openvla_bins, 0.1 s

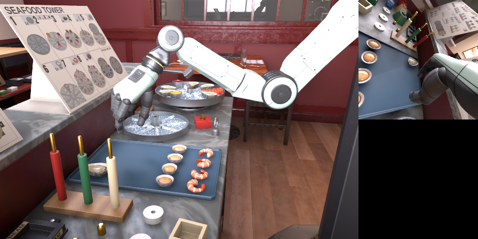R -138 14 813, -19 85 50, -67 26 -69, 33, tips 19 20 149, 20 92 150, 8 52 89, -13 48 80. Base. Camera 404, 0 -93 -36

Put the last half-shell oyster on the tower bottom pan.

120 137 116 129 108 123 73 128 128 128 128 128 128 128 128 128 128 128 128 128 128 128
